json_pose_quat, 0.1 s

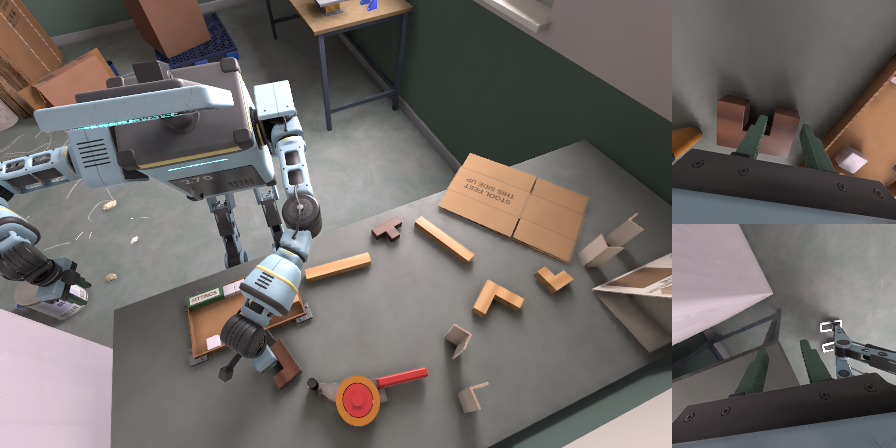R 373 -422 902, 0 -1 -100, -100 0 0, 44. L 649 84 839, 0 0 -100, -89 -45 0, 46. Base. Camera 880 288 1731, -56 6 -82, 21 98 -6
{"right": {"position": [0.373, -0.422, 0.902], "rotation": [0.002, 0.706, -0.708, 0.002], "gripper": 0.044}, "left": {"position": [0.649, 0.084, 0.839], "rotation": [0.000, -0.851, 0.525, 0.000], "gripper": 0.046}, "base": [0.000, 0.000, 0.000]}

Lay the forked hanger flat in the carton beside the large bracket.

{"left": {"position": [0.648, 0.084, 0.833], "rotation": [0.001, -0.851, 0.525, -0.001]}}
